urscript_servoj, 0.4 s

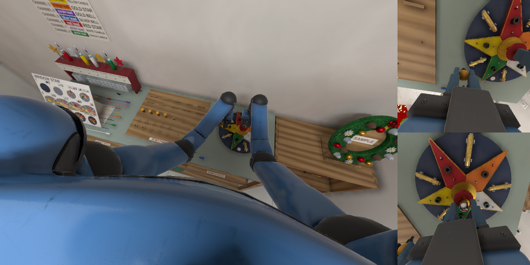R joints -7 30 65 0 -94 7, 607 -153 108, 0 0 -100, 0 -100 0, 34. L joints -25 27 77 0 -103 26, 545 -1 147, 0 0 -100, 1 -100 0, 22. Torso joints 776. Base. Camera 90 17 881, 44 12 -89, 27 -96 0
servoj([-0.1183, 0.5149, 1.1377, -0.0004, -1.6492, 0.1145]) # right
rq_move(163) # right
servoj([-0.4368, 0.4625, 1.3451, -0.0031, -1.8057, 0.4455]) # left
rq_move(194) # left
set_torso([0.776])
set_base([0.000, 0.000, 0.0000])

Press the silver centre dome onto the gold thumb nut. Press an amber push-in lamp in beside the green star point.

servoj([-0.1182, 0.5125, 1.2239, -0.0003, -1.7327, 0.1143]) # right
rq_move(141) # right
rq_move(251) # left
set_base([0.000, 0.000, 0.0004])
